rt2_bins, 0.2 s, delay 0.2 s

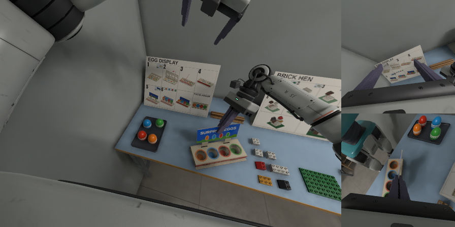R 451 -152 119, -44 33 -83, 89 32 -34, 2. L 602 -5 450, 71 12 -70, -18 -92 -34, 112. Base. Head 10 50. Camera 146 14 560, 63 11 -77, 18 -98 0

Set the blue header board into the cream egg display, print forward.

0 127 127 125 128 128 128 248 128 128 128 128 128 128 31 128 128 128 128 128
